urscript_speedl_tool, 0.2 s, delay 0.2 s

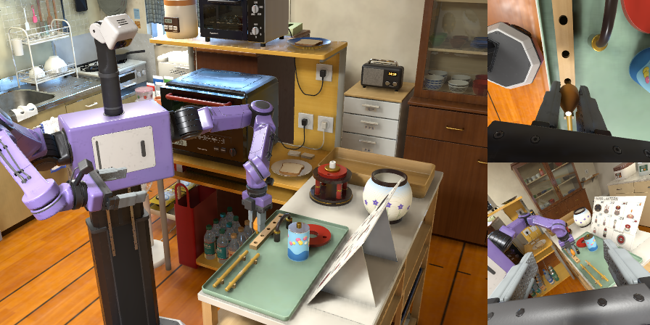R -289 563 1131, 77 15 62, 58 24 -78, 94. L 28 915 1511, 0 100 -1, 73 0 -68, 25. Base. Camera 1000, -1 41 91, 100 2 0

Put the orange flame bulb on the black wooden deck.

speedl(in_tool([0.000, 0.000, 0.000, 0.00, 0.00, 0.00]), a=5) # right
rq_move(0) # right
speedl(in_tool([0.228, 0.013, -0.057, 0.02, 0.00, -0.37]), a=5) # left
rq_move(212) # left
set_base([0.000, 0.000, 0.00])
